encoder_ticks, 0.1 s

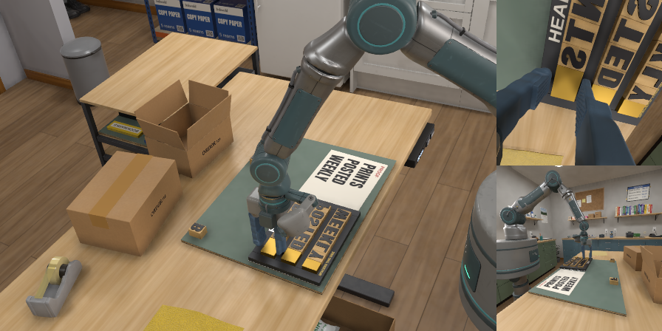R joints 0 50 103 0 27 -72, 576 3 43, 0 0 -100, -95 30 0, 39. Torso joints 253. Base. Camera 362 856 982, 23 -75 -62, -97 -21 -10
2045,2618,3219,2049,2352,1225,39,253,0,0,2048

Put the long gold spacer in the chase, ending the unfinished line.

2049,2581,3233,2049,2375,1220,39,253,0,0,2048
